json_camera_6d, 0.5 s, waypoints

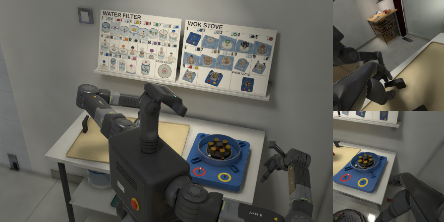R 405 254 1614, -50 67 56, 36 -42 83, 96, tips 15 -12 123, 21 106 124, 4 106 125, -13 107 122, -28 104 102. L -172 154 1918, -19 74 65, 49 -50 71, 26, tips 15 -26 124, 23 -67 125, 6 -68 125, -10 -40 66, -22 -39 60. Base. Camera 1309, 0 -83 -56
{"right": {"position": [0.405, 0.254, 1.614], "rotation": [-0.788, -0.615, 0.033, 0.364, -0.422, 0.831], "gripper": 0.096, "thumb": [0.015, -0.012, 0.123], "index": [0.021, 0.106, 0.124], "middle": [0.004, 0.106, 0.125], "ring": [-0.013, 0.107, 0.122], "little": [-0.028, 0.104, 0.102]}, "left": {"position": [-0.172, 0.154, 1.918], "rotation": [-0.849, -0.455, 0.270, 0.493, -0.497, 0.714], "gripper": 0.026, "thumb": [0.015, -0.026, 0.124], "index": [0.023, -0.067, 0.125], "middle": [0.006, -0.068, 0.125], "ring": [-0.010, -0.040, 0.066], "little": [-0.022, -0.039, 0.060]}, "base": [0.000, 0.000, 0.000]}

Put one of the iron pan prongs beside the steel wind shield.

{"right": {"position": [0.405, 0.254, 1.614], "rotation": [-0.787, -0.616, 0.036, 0.366, -0.419, 0.831], "gripper": 0.096, "thumb": [0.015, -0.012, 0.123], "index": [0.021, 0.106, 0.124], "middle": [0.004, 0.106, 0.125], "ring": [-0.013, 0.107, 0.122], "little": [-0.028, 0.104, 0.102]}, "left": {"position": [-0.195, 0.165, 1.920], "rotation": [-0.755, -0.541, 0.372, 0.629, -0.433, 0.646], "gripper": 0.026, "thumb": [0.015, -0.026, 0.125], "index": [0.023, -0.067, 0.125], "middle": [0.006, -0.068, 0.125], "ring": [-0.010, -0.040, 0.067], "little": [-0.021, -0.039, 0.059]}, "base": [0.000, 0.000, 0.000]}
